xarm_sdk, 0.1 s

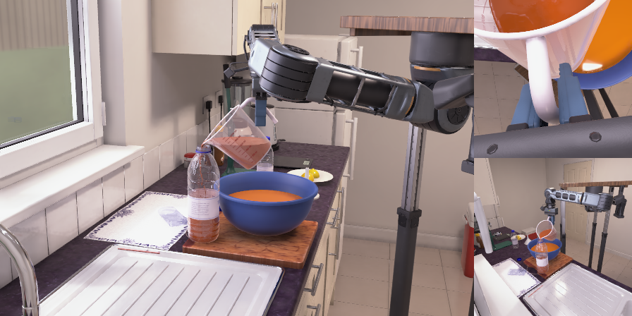R 557 -383 1281, -1 0 -100, -50 -86 1, 16. Camera 1347 880 1565, -48 -84 -25, -87 49 2
arm.set_servo_cartesian([557.4, -383.0, 1281.5, 179.6, 0.2, -30.1])
arm.set_gripper_position(146)

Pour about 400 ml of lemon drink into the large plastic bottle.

arm.set_servo_cartesian([557.4, -382.8, 1283.9, 179.6, -0.3, -30.1])
arm.set_gripper_position(0)
